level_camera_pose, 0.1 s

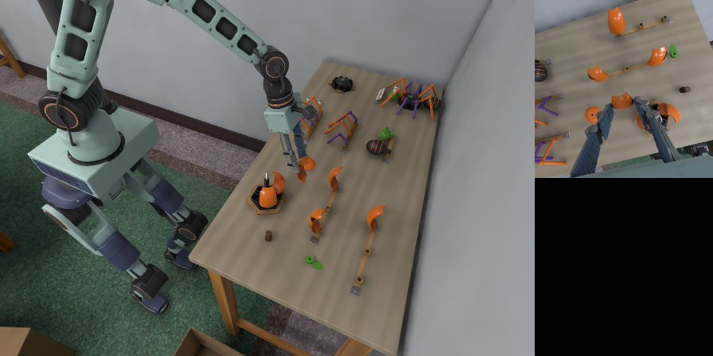R 93 625 603, 29 95 -14, -43 0 -90, 48. Base. Camera 1569, 1 76 65, 100 -1 0
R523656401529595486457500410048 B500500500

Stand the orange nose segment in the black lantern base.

R514656412528595486456500410042
